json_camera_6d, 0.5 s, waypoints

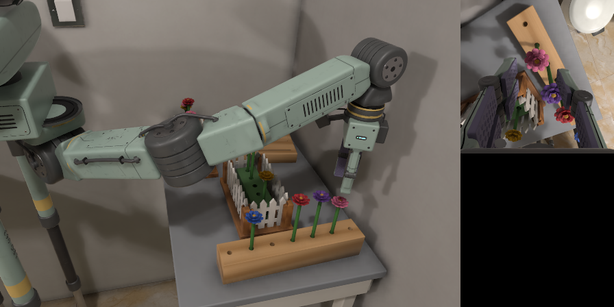R 241 50 727, -3 83 55, -25 53 -81, 45. Camera 662, 3 -83 -55
{"arm": {"position": [0.241, 0.050, 0.727], "rotation": [0.968, 0.164, -0.192, -0.250, 0.529, -0.811], "gripper": 0.045}}

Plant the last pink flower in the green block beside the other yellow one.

{"arm": {"position": [0.239, 0.097, 0.759], "rotation": [0.968, 0.163, -0.192, -0.250, 0.529, -0.811], "gripper": 0.045}}
